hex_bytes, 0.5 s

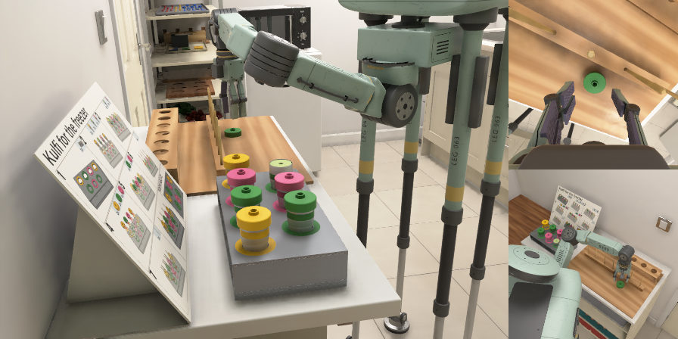R -81 349 1337, 1 100 0, -56 1 83, 63. Base. Camera 1296, -2 37 93, 100 4 0

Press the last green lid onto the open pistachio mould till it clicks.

7FE81B8DF80880181E7A2800800800
